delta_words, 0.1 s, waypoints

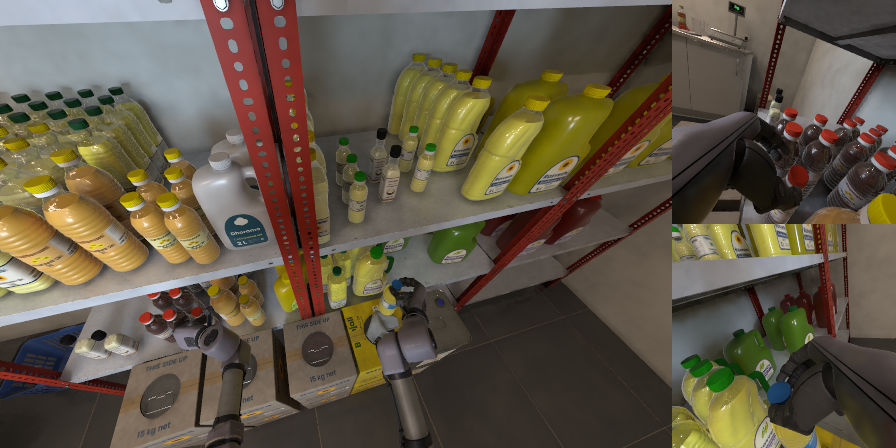R 200 672 336, -38 62 69, 87 0 49, 28, tips 15 25 124, 22 67 125, 5 68 125, -12 43 55, -28 41 50. L -478 775 273, -33 61 72, 91 0 42, 43, tips 15 -17 125, 23 -76 126, 5 -76 125, -11 -40 66, -27 -37 60. Base. Camera 1632, 0 74 67, 100 0 0

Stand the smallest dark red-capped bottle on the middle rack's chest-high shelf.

R up 2 tipaway 0 close 14t503515496i499493499m500493498r500499501l500500500 L left 5 down 9 away 13 tipaway 0 open 1t500501500i500500500m500500500r500500500l500500500 B500501500
